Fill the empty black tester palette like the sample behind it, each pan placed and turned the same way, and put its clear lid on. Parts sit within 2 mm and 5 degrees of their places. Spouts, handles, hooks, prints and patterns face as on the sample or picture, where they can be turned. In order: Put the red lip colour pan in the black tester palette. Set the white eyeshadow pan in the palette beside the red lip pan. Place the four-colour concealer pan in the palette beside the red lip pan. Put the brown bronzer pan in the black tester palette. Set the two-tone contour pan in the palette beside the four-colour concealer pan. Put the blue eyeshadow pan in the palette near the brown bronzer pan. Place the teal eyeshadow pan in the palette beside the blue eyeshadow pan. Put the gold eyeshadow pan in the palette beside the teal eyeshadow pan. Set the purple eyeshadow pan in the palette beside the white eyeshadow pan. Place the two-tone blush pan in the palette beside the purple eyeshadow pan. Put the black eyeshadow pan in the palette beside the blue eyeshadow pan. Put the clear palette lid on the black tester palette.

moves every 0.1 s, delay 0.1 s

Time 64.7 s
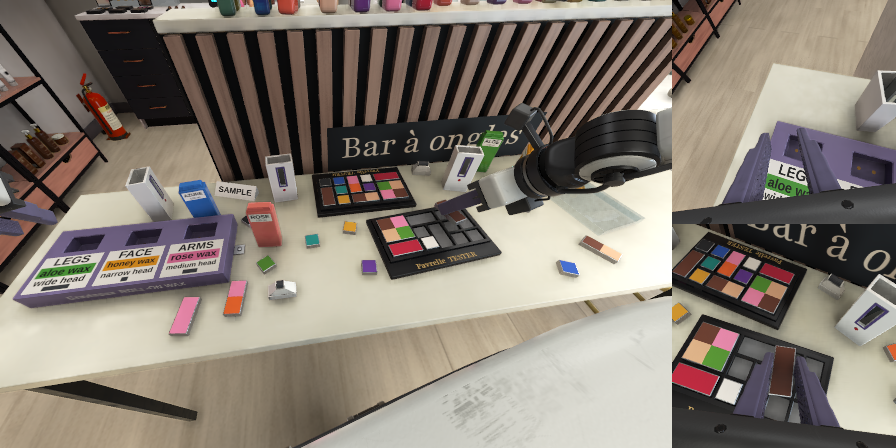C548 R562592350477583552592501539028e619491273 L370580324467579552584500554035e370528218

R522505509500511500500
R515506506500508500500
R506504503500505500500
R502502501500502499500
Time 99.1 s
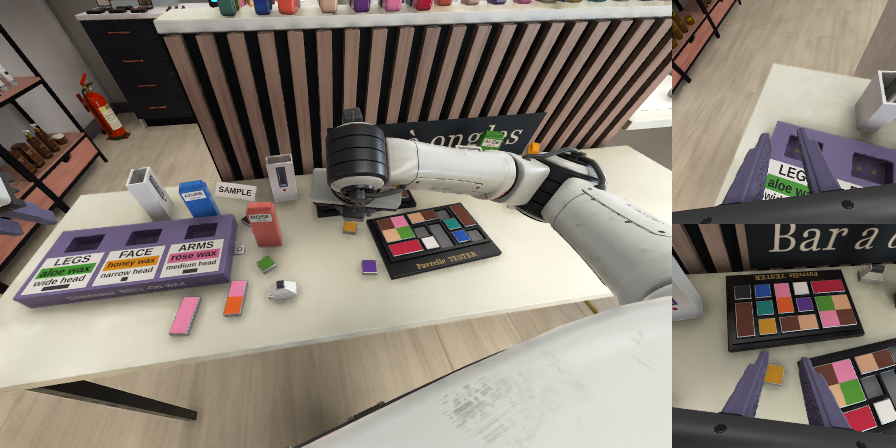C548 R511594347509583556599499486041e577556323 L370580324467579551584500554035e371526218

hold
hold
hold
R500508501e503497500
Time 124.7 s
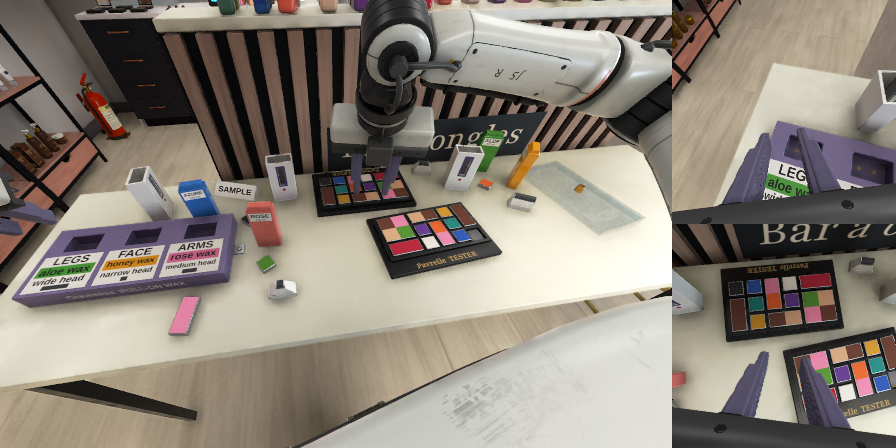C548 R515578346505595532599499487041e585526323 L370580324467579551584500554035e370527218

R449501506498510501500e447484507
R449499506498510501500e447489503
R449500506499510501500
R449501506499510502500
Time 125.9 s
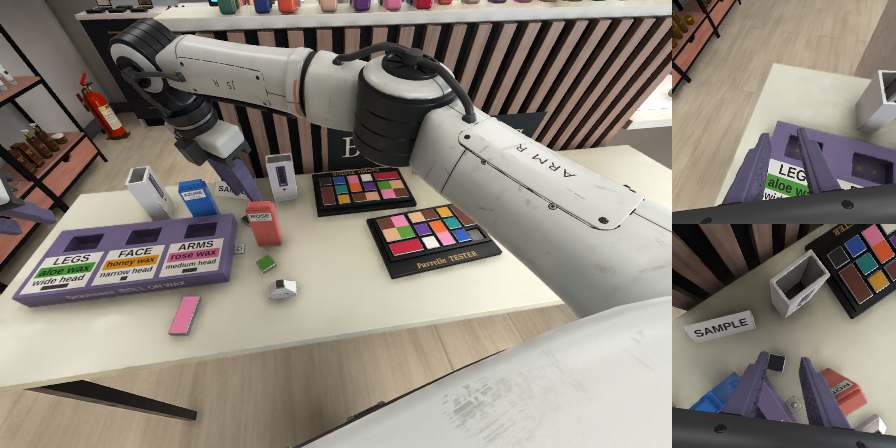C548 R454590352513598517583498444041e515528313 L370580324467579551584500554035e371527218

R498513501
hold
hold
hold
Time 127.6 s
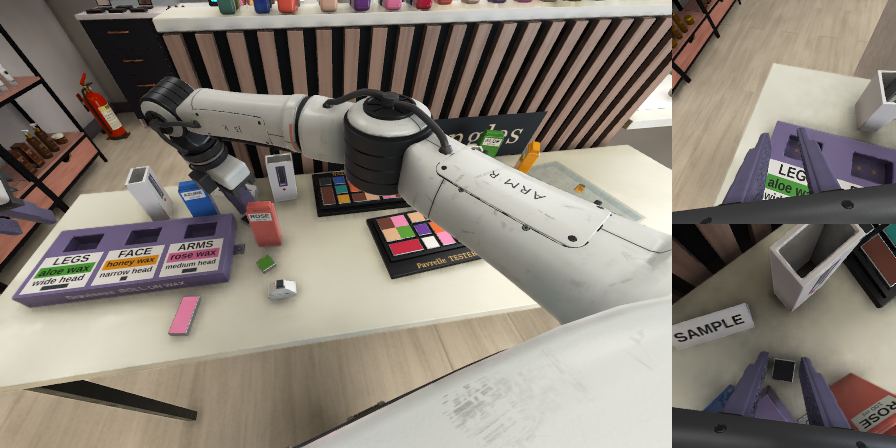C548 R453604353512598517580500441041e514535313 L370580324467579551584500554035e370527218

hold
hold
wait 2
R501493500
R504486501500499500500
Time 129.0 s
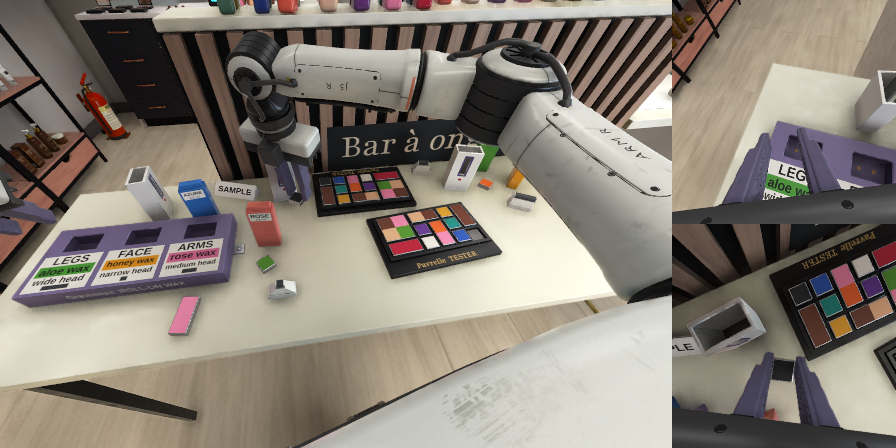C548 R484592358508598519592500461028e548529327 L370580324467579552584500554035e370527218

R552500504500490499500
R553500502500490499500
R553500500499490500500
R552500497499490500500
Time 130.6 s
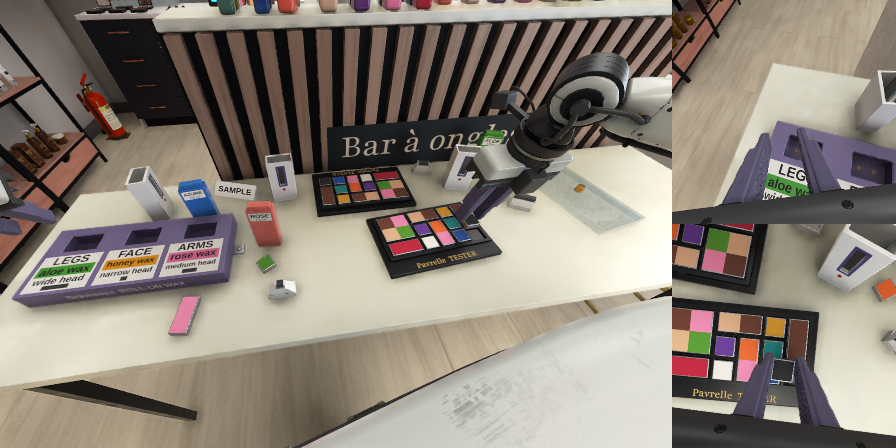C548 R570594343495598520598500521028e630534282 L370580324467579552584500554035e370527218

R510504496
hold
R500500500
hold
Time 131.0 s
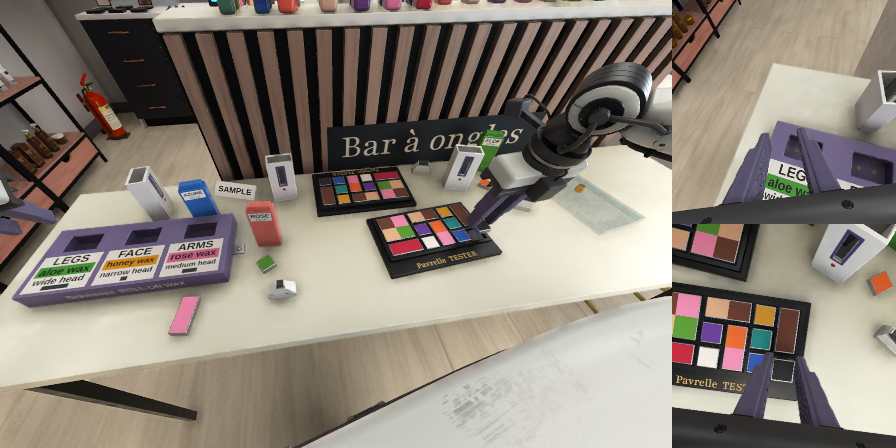C548 R574595341495598520597500524028e633535276 L370580324467579551584500554035e370527218

R500501500
R500505500
R500509500
R500509500
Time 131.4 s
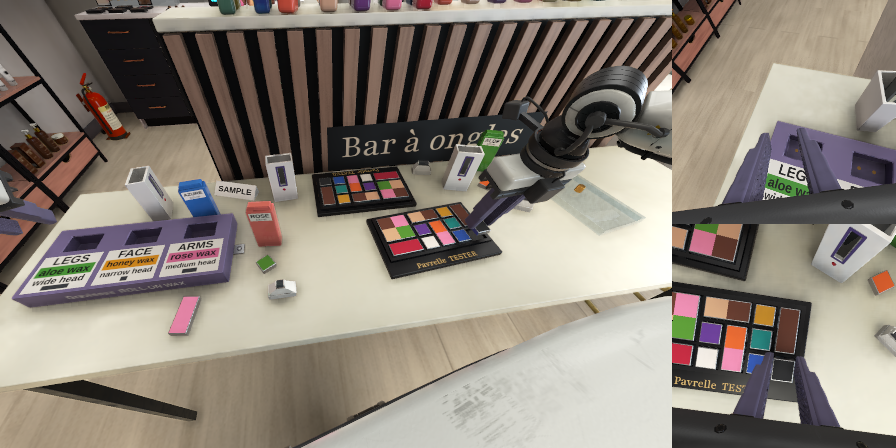C548 R574597341495598520597500524028e632535277 L370580324467579551584500554035e370527218

R500507500
R500505500
R500504500
hold
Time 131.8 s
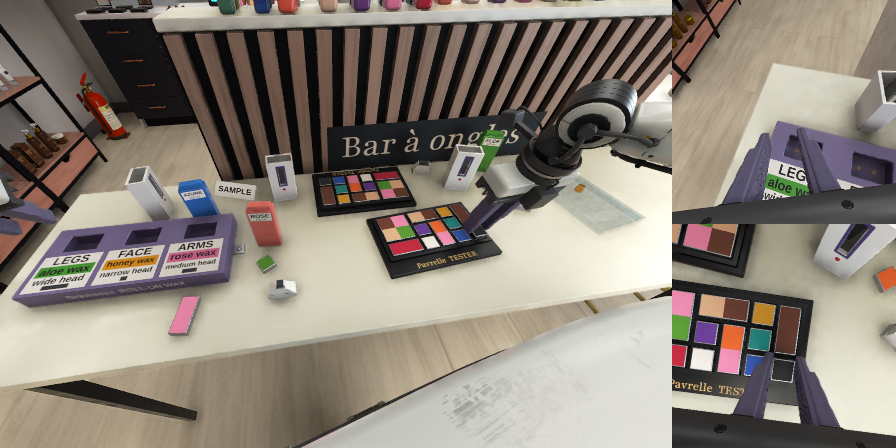C548 R574600341495598520597500524028e633535276 L370580324467579552584500554035e370527218

R500501500500500500510
R500500500500500500507
hold
hold
hold
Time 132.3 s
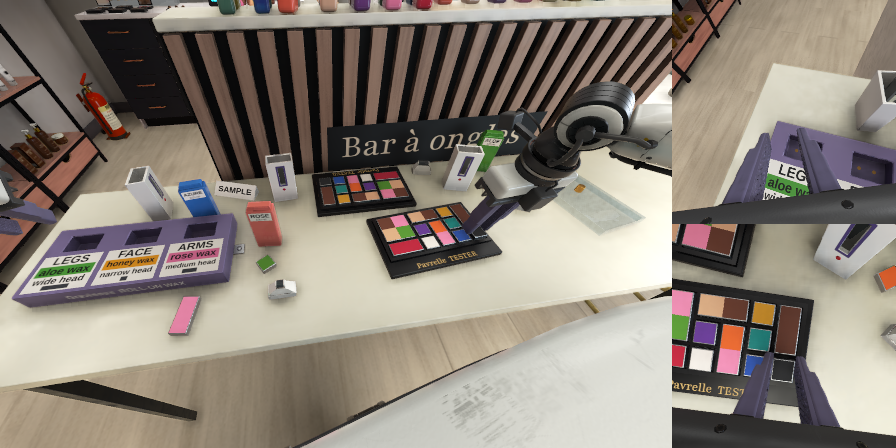C548 R574600341495598520597500524036e633535276 L370580324467579551584500554035e370527218

hold
hold
hold
R501493500
R503486501501502501497
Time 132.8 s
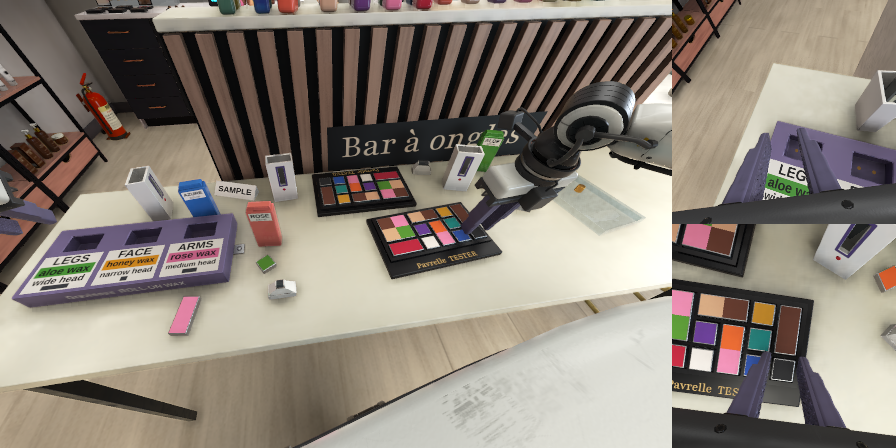C548 R574600341495598520597500524035e633535276 L370580324467579551584500554035e370527218

R513480506502506501500
R525478511504511501500
R537483517506514500500
R547489521507516500500e505504481 Le500500501
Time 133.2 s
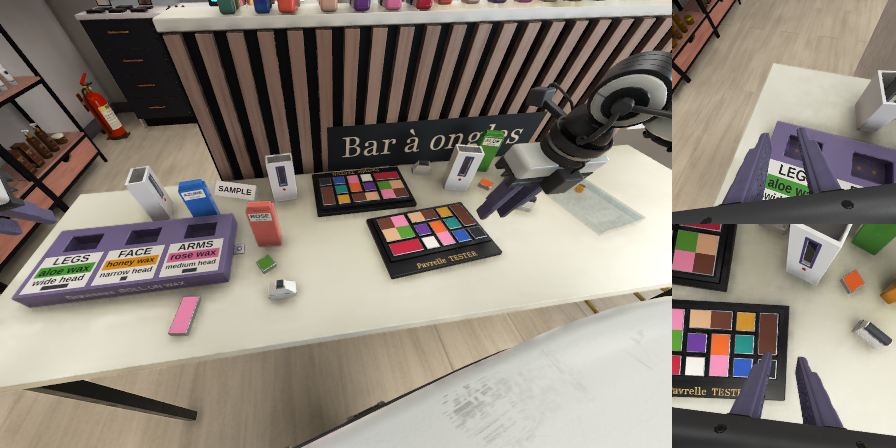C548 R582591345497597526599500512032e634535273 L370580324467579552584500554035e370527218

R551495522507517500500e504505481
R551498522507517499500e503503486
R551499523507517499500e502501490
R552500523507518498500e501501493
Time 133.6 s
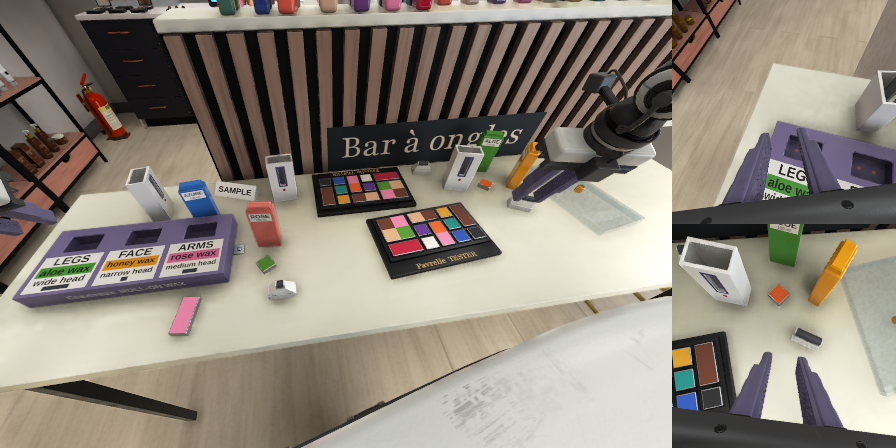C548 R604589354505594535599500487032e636536265 L370580324467579552584500554035e370527218

R552500523508517497500e500501497
R551499523508517497500
R551499522507517497500
R550500522506517497500
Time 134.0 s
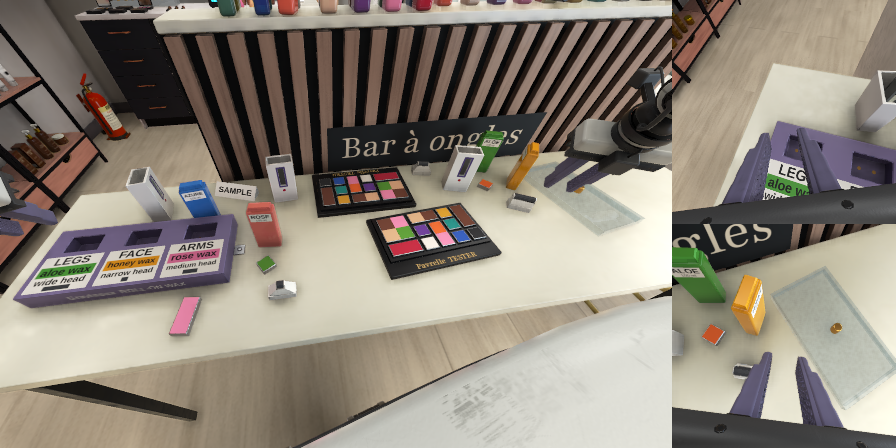C548 R627589364518589542592500461032e636537264 L370580324467579552584500554035e370528218

R546501521506516496500
R540502518506514496500
R530505514505511497500
R520507509503508497500
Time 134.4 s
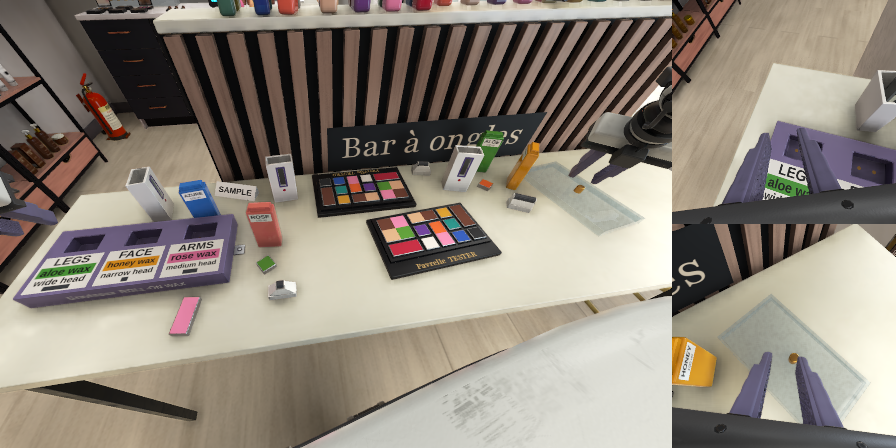C548 R647590373531584543581500441032e635536268 L370580324467579551584500554035e370528218

R509505505
R502502502501501499500
hold
hold
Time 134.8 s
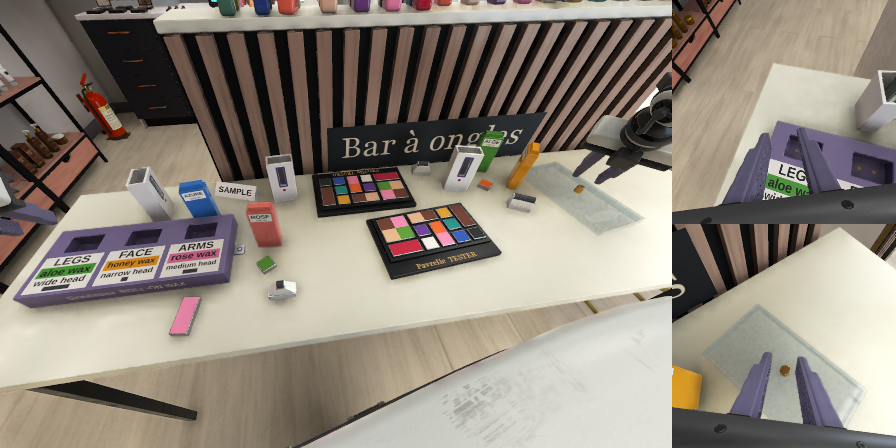C548 R650592375535583544578500437032e634535271 L370580324467579551584500554035e370528218

R503508499
R505515499
R504516499
R501513500
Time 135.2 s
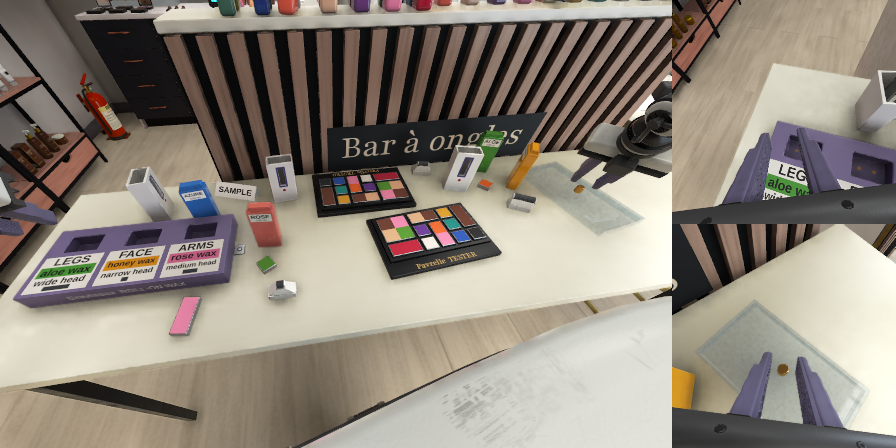C548 R652596374535583544578500437032e634535270 L370580324467579551584500554035e370527218

R500510500
R499506500
hold
R500500500
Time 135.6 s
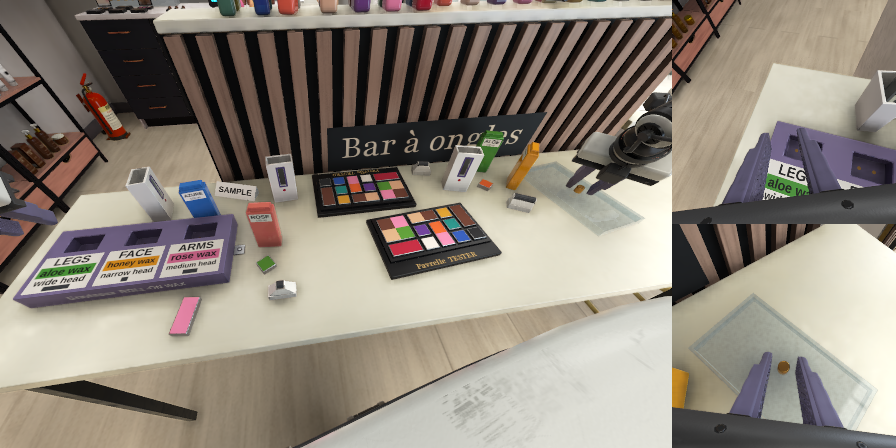C548 R651600374535583544578500437032e634535271 L370580324467579551584500554035e370527218

R500500500500500500476
hold
hold
hold
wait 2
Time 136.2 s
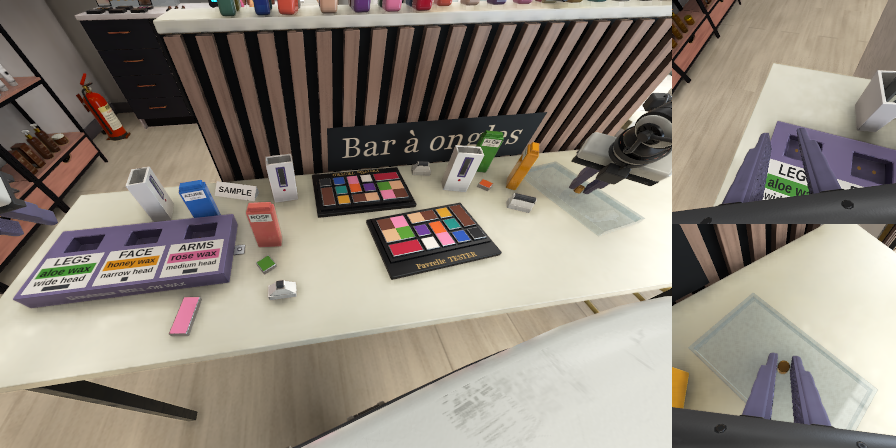C548 R652600374535583544578500437015e634535271 L370580324467579551584500554035e370528218

hold
hold
R500493500
R500484500
R500472500e499503500
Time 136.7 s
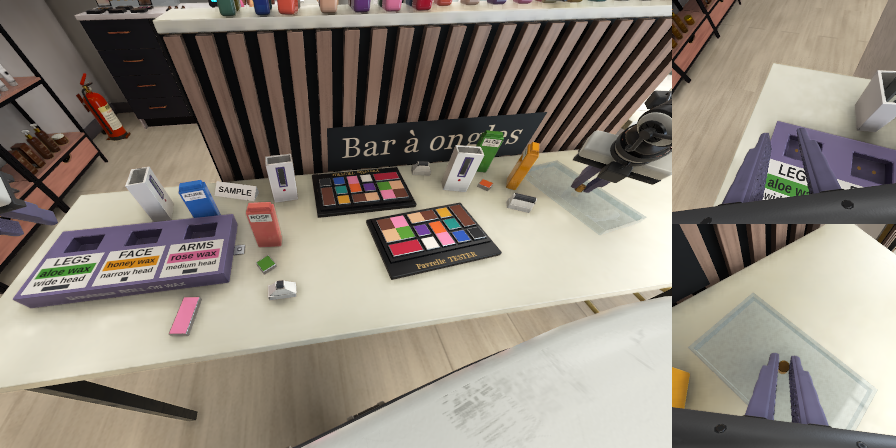C548 R651598374535583543578500437014e634535270 L370580324467579551584500554035e370527218

R500462500e499503501
R500453500e499501504
R500448500
R498447500500498500500
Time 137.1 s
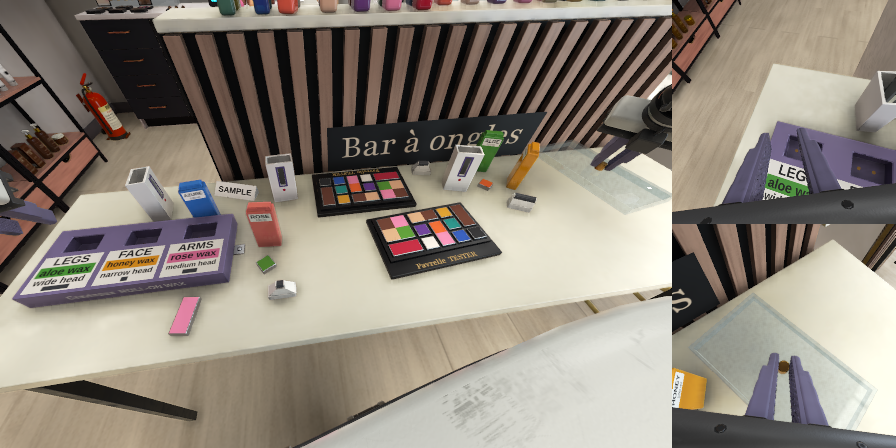C548 R652580374535583543578500437014e634536271 L370580324467579552584500554035e370527218

R492450499500494500500
R476463494500488499500
R460478488500484499500
R450490485500482500500
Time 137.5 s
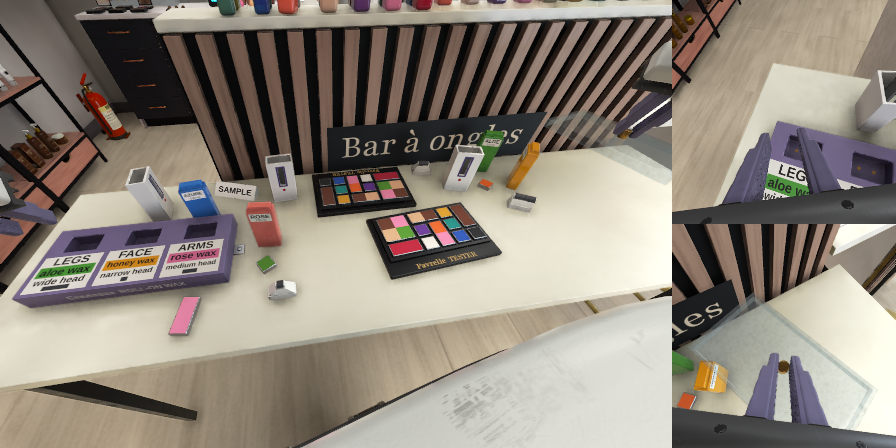C548 R644562372529583548585500448014e634535272 L370580324467579551584500554035e370527218

R447497485500481501500e502506485
R446501484500481500500e502507489
R445502484500482500500
R445502484499481501500
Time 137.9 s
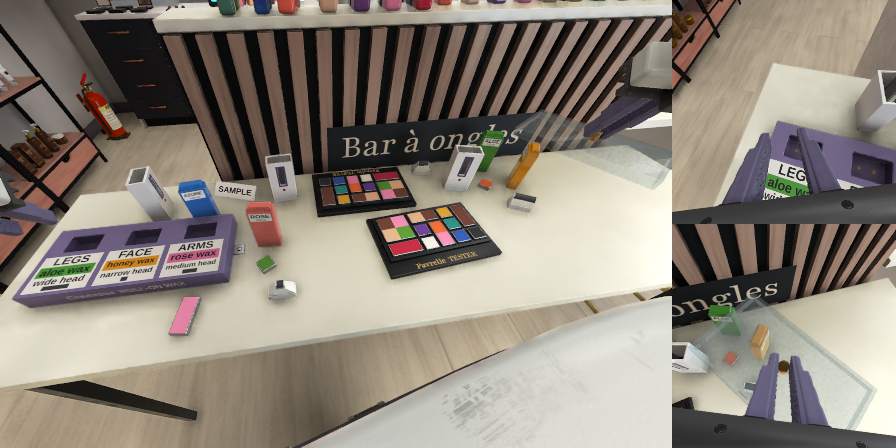C548 R621560365516582554596499474014e635537266 L370580324467579551584500554035e370527218

R445501484499481501500
R445501483500481501500
R445501483500481501500
R445500483500481501500e498502506
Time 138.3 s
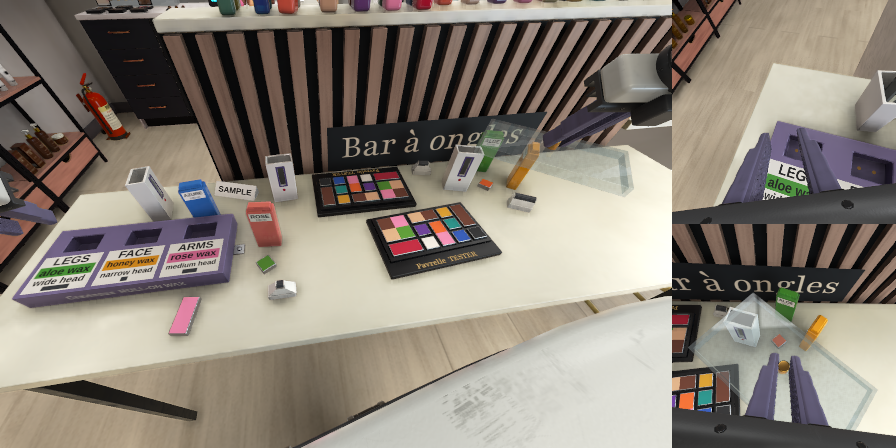C548 R597560358500583556600499502014e636537264 L370580324467579551584500554035e370527218

R445500484500481500500
R445502483499481500500
R446505483499481501500
R449512484500481501500
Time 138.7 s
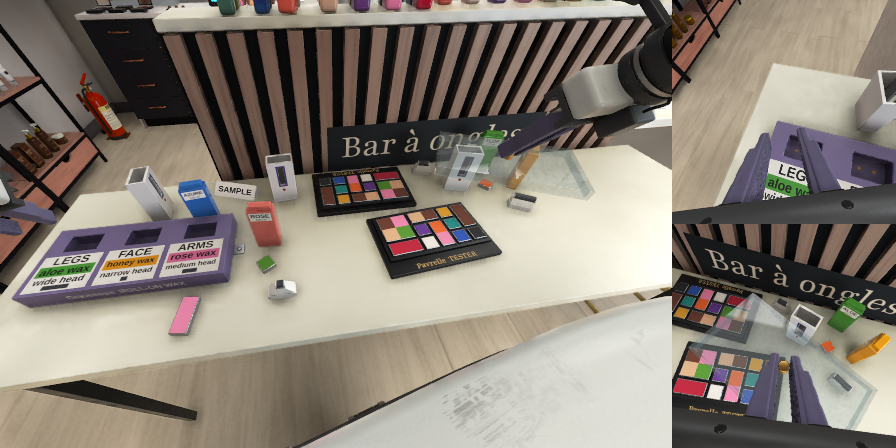C548 R573561350484583553595499530014e635537268 L370580324467579551584500554035e370527218

R453522485500481501500
R462534487500482500500
R471542490500482500500
R481544493500483501500
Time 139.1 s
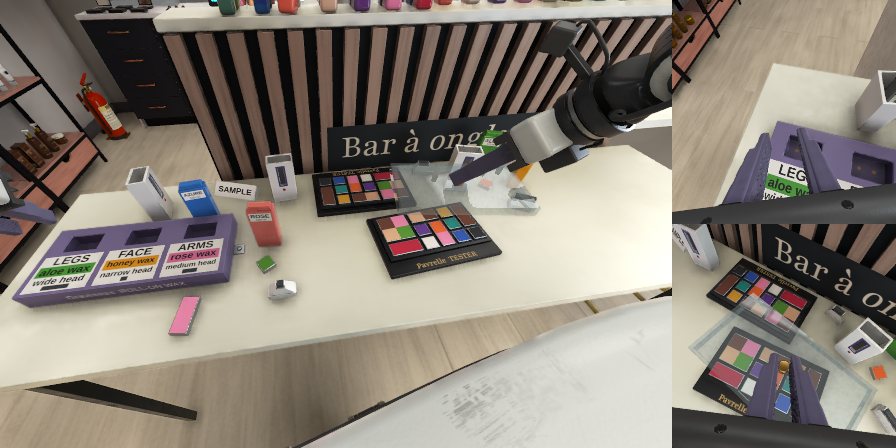C548 R555572344470583547583499556014e634536271 L370580324467579551584500554035e370527218

R490541496500485501500e502504493 Le500500501
R496533498500489500500
R499523500500493500500
R500513499500496500500
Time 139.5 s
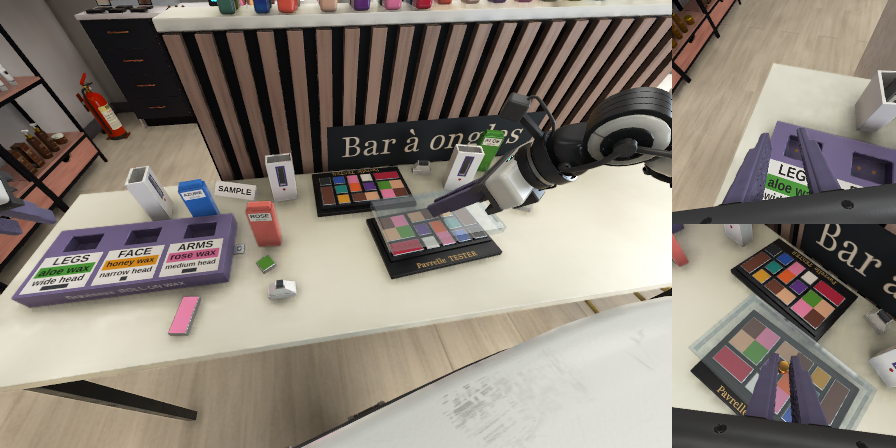C548 R550588343460583539570500572014e635536268 L370580324467579551584500554035e370527218

hold
R501500500
hold
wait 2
R500503500
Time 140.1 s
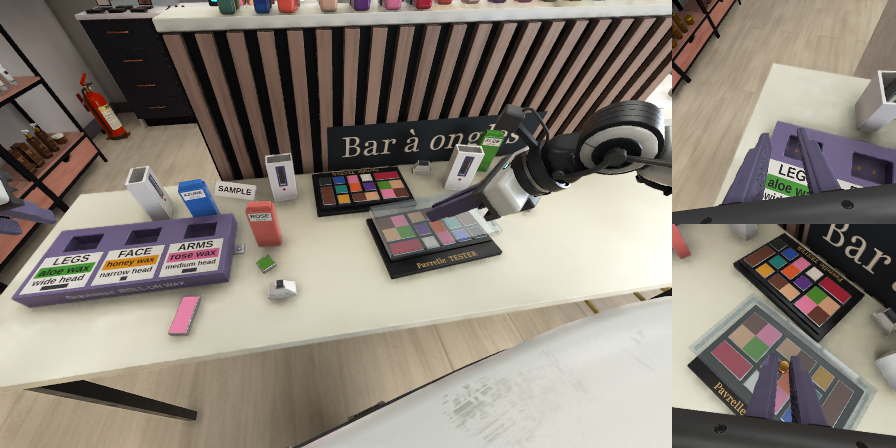C548 R550591343459583539568500573014e635536268 L370580324467579551584500554035e370527218

R501507500
R501509500
R500508500
R500507500
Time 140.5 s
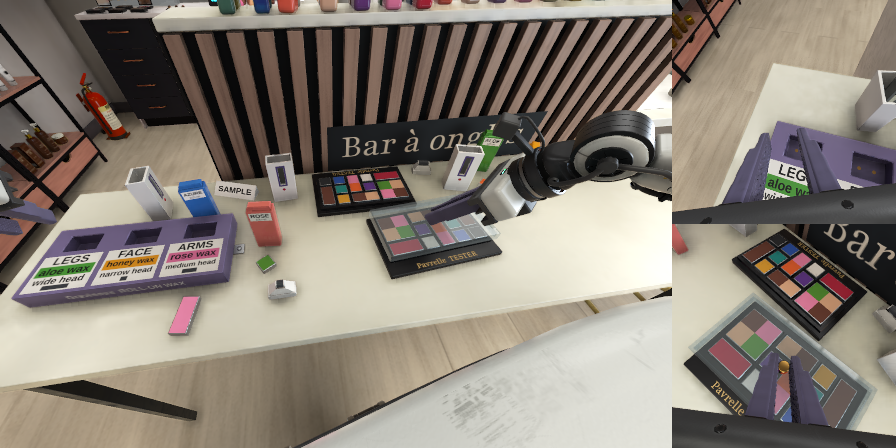C548 R550594343459583539568500573014e635536268 L370580324467579551584500554035e370527218

R500505500
R500504500
R500504500
R500504500
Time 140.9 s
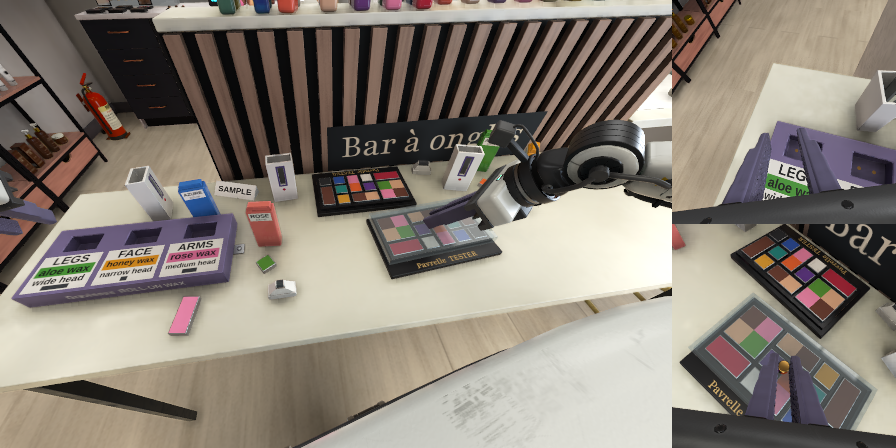C548 R550596343459583539568500573014e635536268 L370580324467579551584500554035e370527218

R500504499
R500504499
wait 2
R500503499499500500525
R500500499
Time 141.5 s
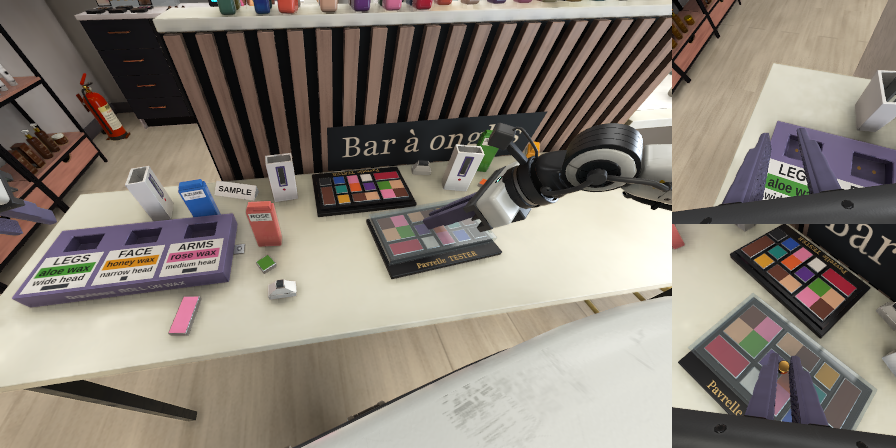C548 R550597343459582539568500573015e635536268 L370580324467579552584500554035e370527218

hold
hold
hold
hold
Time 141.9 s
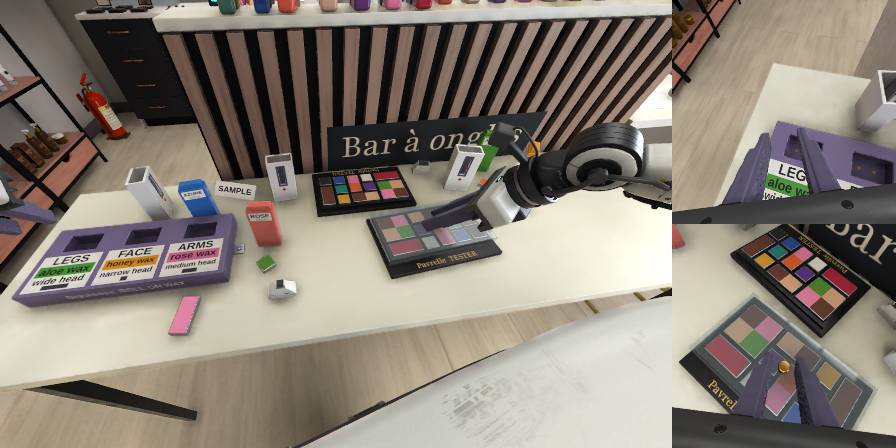C548 R550597343459583538568500573039e635536268 L370580324467579551584500554035e370527218

hold
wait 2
R500494500
R500487500500500500530
R500478500
